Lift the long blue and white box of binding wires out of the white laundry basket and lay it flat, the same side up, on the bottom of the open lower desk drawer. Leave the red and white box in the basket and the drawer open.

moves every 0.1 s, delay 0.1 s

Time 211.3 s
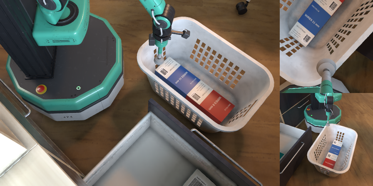C565 R518739402500600500502500400040e466612418

hold
R502503503
R507508508
R512515515
R517522522500499500500
R521528527499498499500
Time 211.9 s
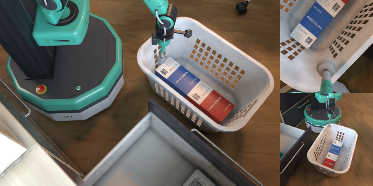C565 R522744407500600500502500400040e469615419

R523531529499497499500
R523534529499497499500
R523537529
R520540526500498498500
R518543523500497498500
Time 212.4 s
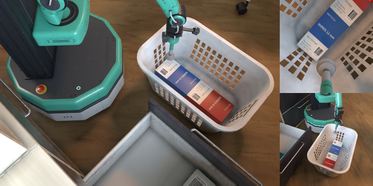C565 R534762422500600498506498400040e483630426

R513544517499497498500
R508543511
R504535506500499499500
R502526502
R501515500
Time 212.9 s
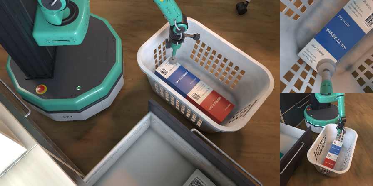C565 R539784429501600496510496401040e492649431

R500506499
hold
hold
hold
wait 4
R502507500
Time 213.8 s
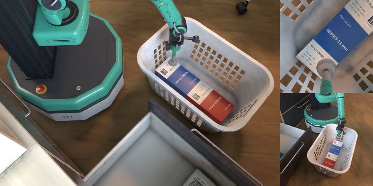C565 R540786429502600497510496401040e493652431

R505518500
R508531500
R510538500500500499460
R507538500
R505532500
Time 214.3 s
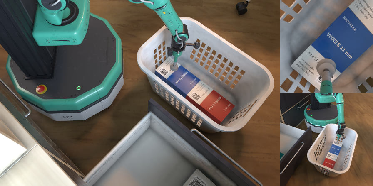C565 R543800429502600496510496401040e495664431

R502523500
R500516500
R500507500
R501502500
hold
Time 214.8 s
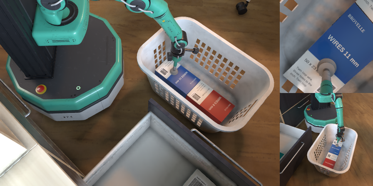C565 R544809429502600497510497401000e496676431

hold
R500494500
R500485500
R501471500
R501460500
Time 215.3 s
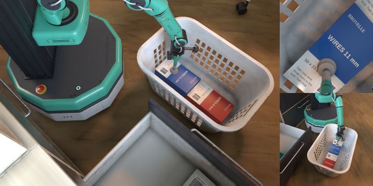C565 R543805429503600497510496401000e496673431

R501451498
R499446496
R497444491
R496445487
R494449484
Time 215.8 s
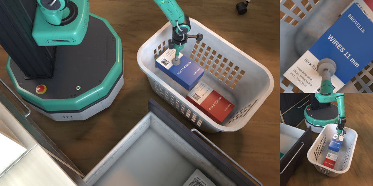C565 R543778426503600497510496401000e493650430

R494455483
R495465485
R496476489
R498488494
R500496498
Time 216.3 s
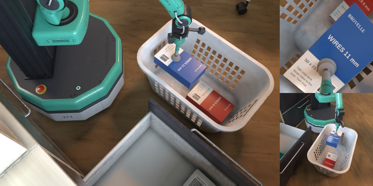C565 R540760419503600497510497401000e485633426

hold
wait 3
R502501500
hold
hold
hold
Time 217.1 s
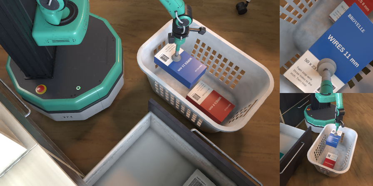C565 R540760419502600497510496401000e485633426

R499491495
R497481489
R495469482
R492463476
R491458470
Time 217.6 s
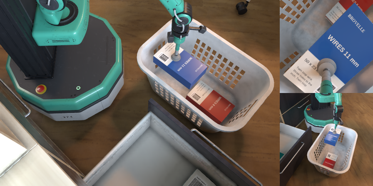C565 R538750414503600497510496401000e482628424

R489457466
R488459462
R488462459
R488466456
R487469454
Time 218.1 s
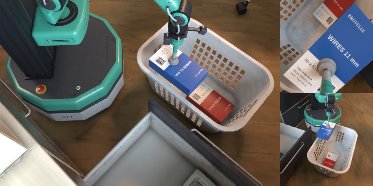C565 R532729394503600497510497401000e470615417

R487473452
R487476450
R486481448499500499500
R486484447498500498500
R486487446498500498500
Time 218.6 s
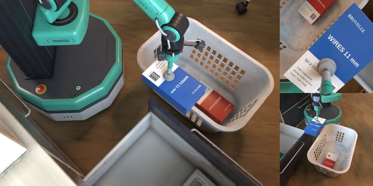C565 R524716368504600497510496401000e463611408

R486490445497500498500
R486495445497500498500
R487498445496500498500
R487503444
R488509445497500499500
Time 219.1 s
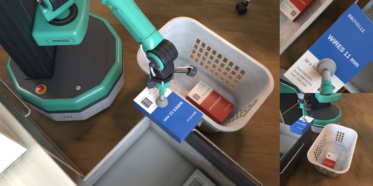C565 R516713340507599492510492401000e459613396

R489519449
R491527453
R493539462499501500500
R495548471
R498554481500500501500
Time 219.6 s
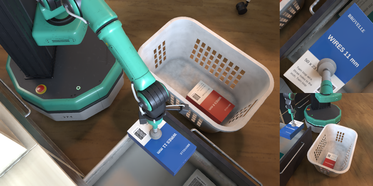C565 R511727316507599491510491401000e461627381

R499556487501500502500
R500557492502500502500
R500557495502500501500
R501557496502500501500
R501557497501500501500
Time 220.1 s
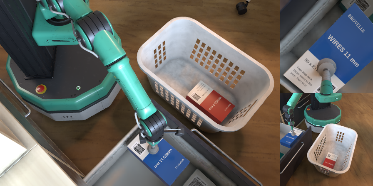C565 R510757310504600495510495401000e466650371

R501556499
R501552499500500500500
R501543499
R501534499
R501523499
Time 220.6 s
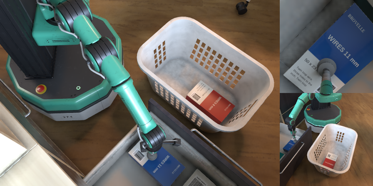C565 R510783310502600497510497401000e467675368

R501516500
R501508499
hold
hold
R500503500500500499530
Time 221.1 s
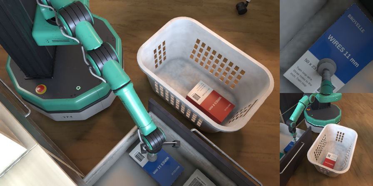C565 R510788310502600497510497401000e467684369

R500501499
R501498499
R501493499
R501483499
R500477500
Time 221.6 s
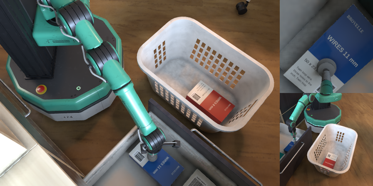C565 R510786310502600497510497401040e467678368

R500468500499500500500
R500459500
R500452500499500499500
R499450501499500499500
R499448500499500499500
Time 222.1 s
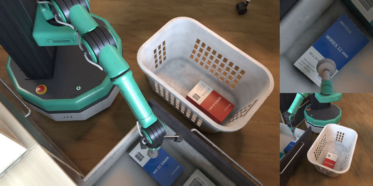C565 R510767310504600495510495401040e467662369

R500449501499500499500
R500452501499500499500
R500457501499500499500
R499467500
R499477500
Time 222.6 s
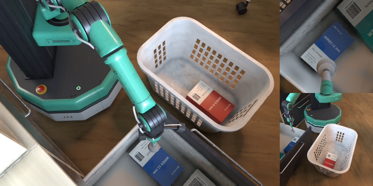C565 R510743310506600492510492401040e464641373

R500488500
R500495500
hold
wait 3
R500498501
R499498501
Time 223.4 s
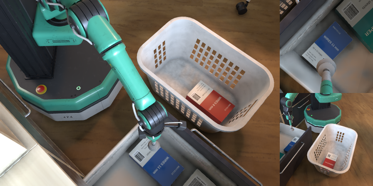C565 R510739310506600493510492401040e463638374

hold
R499499500
hold
hold
hold
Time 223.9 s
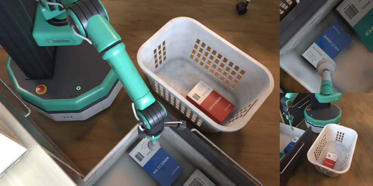C565 R510738310506600493510492401040e463638374

hold
hold
hold
hold
hold
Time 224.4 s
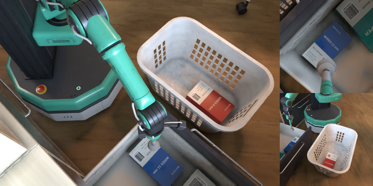C565 R510738310506600493510492401040e463638374

done
